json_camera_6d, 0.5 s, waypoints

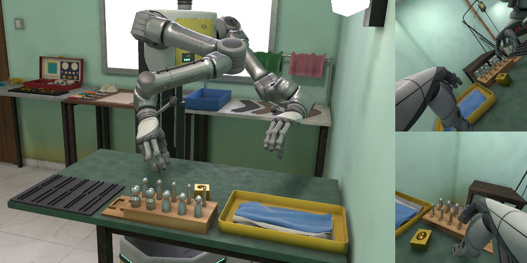R -99 94 1140, 39 92 7, -24 17 -96, 59, tips 12 13 134, 26 88 136, 6 89 135, -11 43 71. L 234 58 1173, -28 95 -17, 43 28 86, 93, tips 10 4 133, 25 -106 136, 6 -106 136, -11 -107 132. Base. Camera 1303, 2 -96 -28
{"right": {"position": [-0.099, 0.094, 1.140], "rotation": [0.889, -0.357, -0.286, -0.237, 0.174, -0.956], "gripper": 0.059, "thumb": [0.012, 0.013, 0.134], "index": [0.026, 0.088, 0.136], "middle": [0.006, 0.089, 0.135], "ring": [-0.011, 0.043, 0.071]}, "left": {"position": [0.234, 0.058, 1.173], "rotation": [-0.859, -0.165, 0.484, 0.431, 0.278, 0.859], "gripper": 0.093, "thumb": [0.010, 0.004, 0.133], "index": [0.025, -0.106, 0.136], "middle": [0.006, -0.106, 0.136], "ring": [-0.011, -0.107, 0.132]}, "base": [0.000, 0.000, 0.000]}

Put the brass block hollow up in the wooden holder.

{"right": {"position": [0.003, 0.120, 1.137], "rotation": [1.000, -0.001, -0.019, -0.018, 0.268, -0.963], "gripper": 0.060, "thumb": [0.012, 0.014, 0.134], "index": [0.026, 0.089, 0.136], "middle": [0.006, 0.089, 0.135], "ring": [-0.011, 0.043, 0.071]}, "left": {"position": [0.234, 0.058, 1.173], "rotation": [-0.859, -0.165, 0.484, 0.431, 0.278, 0.859], "gripper": 0.094, "thumb": [0.010, 0.004, 0.133], "index": [0.025, -0.106, 0.136], "middle": [0.006, -0.106, 0.136], "ring": [-0.011, -0.107, 0.132]}, "base": [0.000, 0.000, 0.000]}
